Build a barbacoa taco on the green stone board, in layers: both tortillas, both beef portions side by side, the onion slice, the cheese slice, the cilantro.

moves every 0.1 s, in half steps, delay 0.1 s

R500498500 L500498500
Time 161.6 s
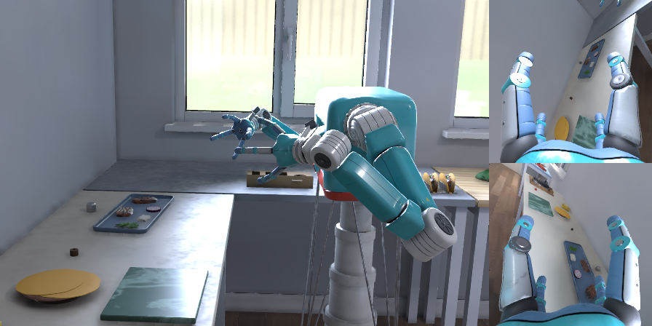C512 R489582728451519415417518552126t500427623i572500623m500572623r428500623e572605802 L510566585432515572573512567126t500573623i573500623m500427623r427500623e603603546

B501500502
B502500509
B504500519
B507500530
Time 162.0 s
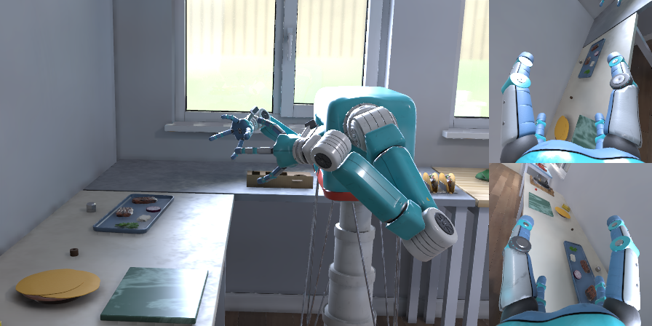C512 R487582726452519414416518551126t500427623i572500623m500572623r428500623e568605802 L511566584430515570572512569126t500573623i573500623m500427623r427500623e605603546

R500498498 L502498499 B509501539
B511501547
B513502554
L502498500 B515503559
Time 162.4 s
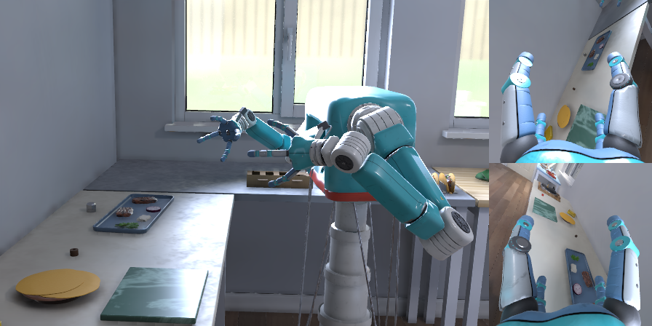C512 R476582712464519409410518539126t500427623i572500623m500572623r428500623e547605798 L519566575422515560562512577126t500573623i573500623m500427623r427500623e617603550

R499498498 B516504564
B517504568
L500498500 B518506569
B519507570
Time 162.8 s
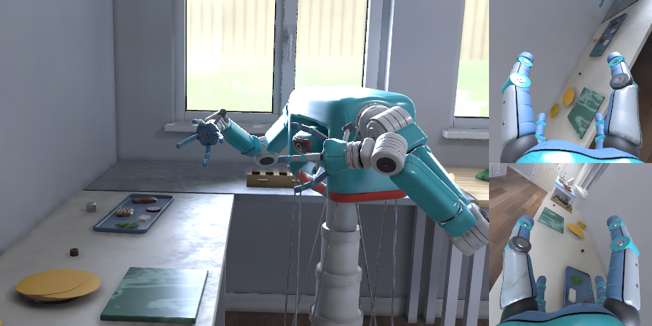C512 R463582687485519403404518519126t500427623i572500623m500572623r428500623e513605787 L535566562411515542544512589126t500573623i573500623m500427623r427500623e636604559

B520508571
B521510567
L500498498 B521511566
B521512564
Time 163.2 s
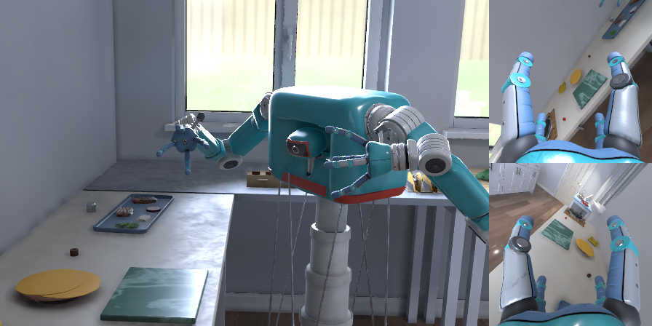C512 R454582655510519402402518494126t500427623i572500623m500572623r428500623e478605765 L555566553403515518520512597126t500573623i573500623m500427623r427500623e653604575

B521514561
B521515558
B520516555
B519517551
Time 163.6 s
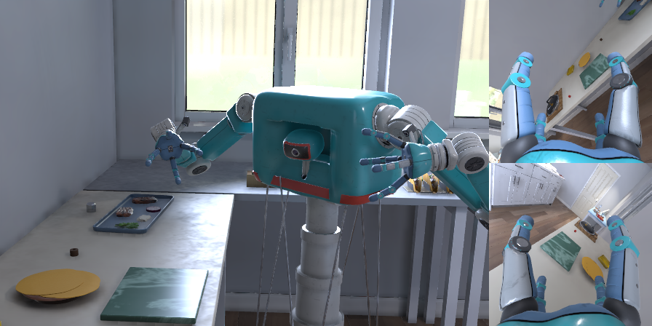C512 R453582625531519407406518472126t500427623i572500623m500572623r428500623e451605738 L574566548401515496498512599126t500573623i573500623m500427623r427500623e665604592

B518518544
B515519537
L498498500 B512519529
B510520520
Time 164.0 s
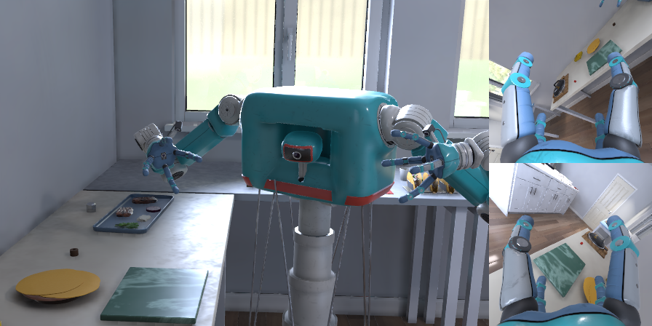C512 R455582603546519413412518457126t500427623i572500623m500572623r428500623e435605713 L588566547403515479481512597126t500573623i573500623m500427623r427500623e670604606

R500498502 B508521511
B505522503
B502522498
hold
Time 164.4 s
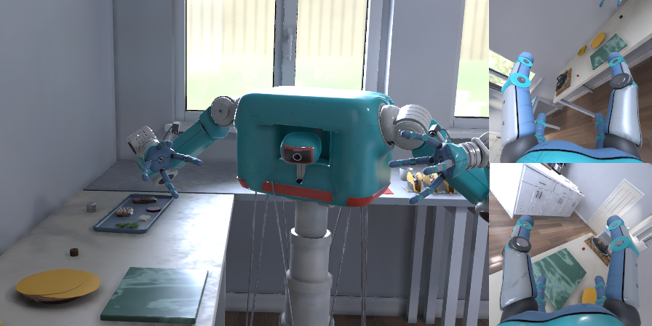C512 R456582596550519416414518453126t500427623i572500623m500572623r428500623e431605706 L591566546404515475477512597126t500573623i573500623m500427623r427500623e671603608

R501496502
hold
hold
hold
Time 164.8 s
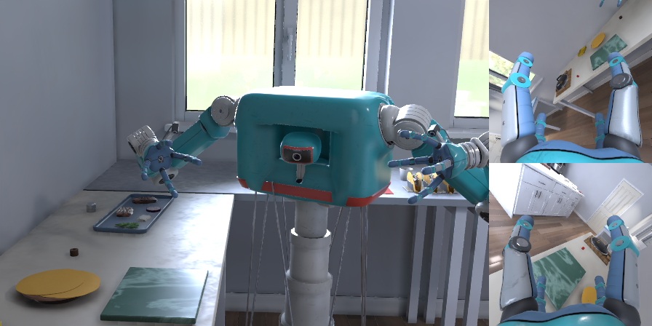C512 R456582597549519415413518454126t500427623i572500623m500572623r428500623e432605707 L590566546404515476478512597126t500573623i573500623m500427623r427500623e670603607

hold
B500500500
Ri503500499r497500499
Ri510500495r490500495
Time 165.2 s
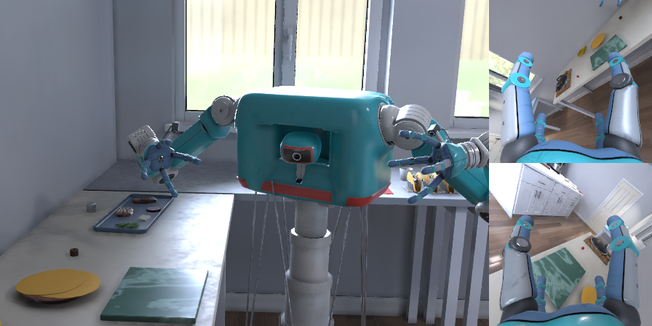C512 R455582597549519415413518454126t500427623i573500623m500572623r427500623e432605707 L589566545404515477478512597126t500573623i573500623m500427623r427500623e670603606

R502496500i512500494r488500494 L503498503
Ri518500489r482500489
R500498498i516500489r484500489 L502498500
Ri510500492r490500492
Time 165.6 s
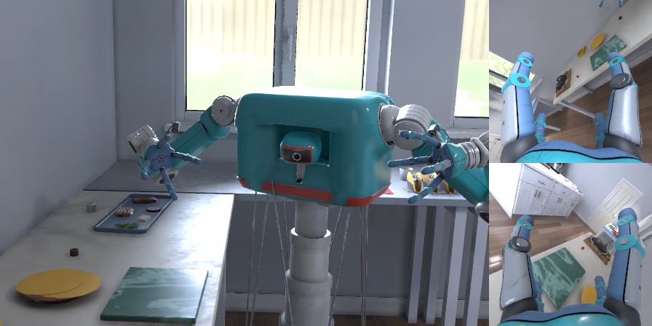C512 R455582597549519415413518454126t500427623i590500614m500572623r410500614e432605707 L590566546404515477478512597126t500573623i573500623m500427623r427500623e670604607

Ri506500495r494500495
R502498500
R500498500t500503500m500498500
R492502500503504497500t500511500m500489500
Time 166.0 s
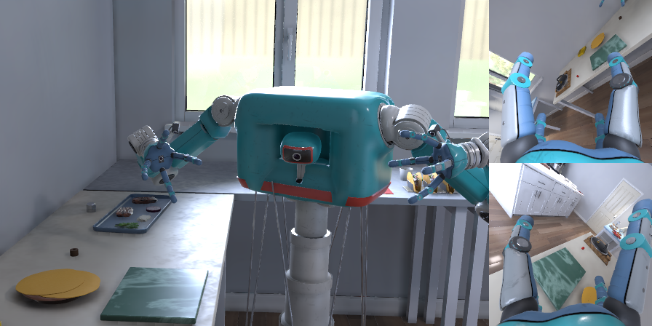C512 R456582597549519415413518454126t500428623i596500608m500572623r404500608e432605706 L590566546404515476478512597126t500573623i573500623m500427623r427500623e670604607

R480508499510510494500t500512500m500488500
R468514496515516489500t500511500m500489500
R459518492518522486500t500507499m500490499 L498498500
R453522491522526485500t500506500m500489500
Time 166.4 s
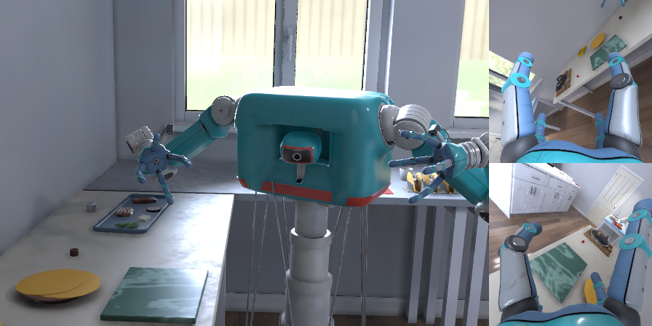C512 R448586595539525412410531469100t500443623i596500608m500556623r404500608e430603708 L590566546404515476478512597126t500573623i573500623m500427623r427500623e670604607

R450524492523526483500t500505500m500489500
R451522490523526483500t500506500m500488500
R451522490523526483500t500507500m500489500
R451522488522526485500t500507500m500488500
